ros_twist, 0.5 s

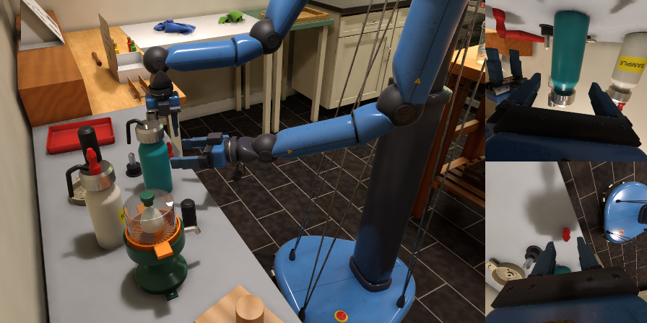R 595 -184 92, 0 0 -100, -100 1 0, 43. L 573 3 127, 91 -39 -13, 40 91 7, 94. Base. Camera 635 835 640, -22 -80 -55, -96 27 -1

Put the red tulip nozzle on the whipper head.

right_twist: {linear: {x: -0.001, y: 0.000, z: -0.011}, angular: {x: 0.00, y: 0.00, z: 0.00}}
right_gripper: {position: 0.043}
left_twist: {linear: {x: 0.012, y: -0.005, z: -0.011}, angular: {x: -0.14, y: -0.03, z: 0.01}}
left_gripper: {position: 0.094}
cmd_vel: {linear: {x: 0.000, y: 0.000}, angular: {z: 0.000}}
